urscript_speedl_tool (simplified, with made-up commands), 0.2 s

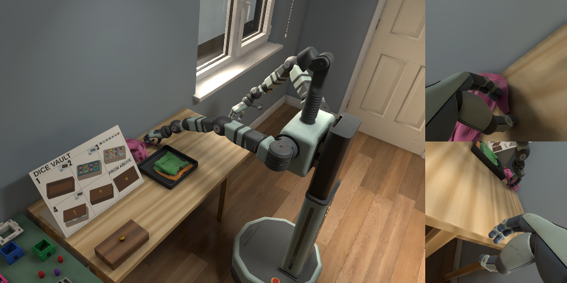R 223 1157 1682, -13 99 -8, -90 -15 -40, 29, tips 12 18 104, 20 60 105, 5 60 105, -8 34 56. L -236 1175 1447, -25 97 4, 95 25 -17, 37, tips 13 -15 104, 20 -64 105, 5 -64 105, -8 -34 55. Base. Camera 1194, 5 62 79, 100 -8 0

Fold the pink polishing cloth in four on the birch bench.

right: speedl(in_tool([0.000, 0.000, 0.000, 0.00, 0.00, 0.00]), a=5)
right: rq_move(160)
right: set_thumb([0.000, 0.000, 0.000])
right: set_index([0.000, 0.000, 0.000])
right: set_middle([0.000, 0.000, 0.000])
right: set_ring([0.000, 0.000, 0.000])
left: speedl(in_tool([0.002, 0.001, 0.011, 0.00, 0.00, 0.00]), a=5)
left: rq_move(138)
left: set_thumb([0.000, 0.000, 0.000])
left: set_index([0.000, 0.000, 0.000])
left: set_middle([0.000, 0.000, 0.000])
left: set_ring([0.000, 0.000, 0.000])
set_base([0.000, 0.000, 0.00])
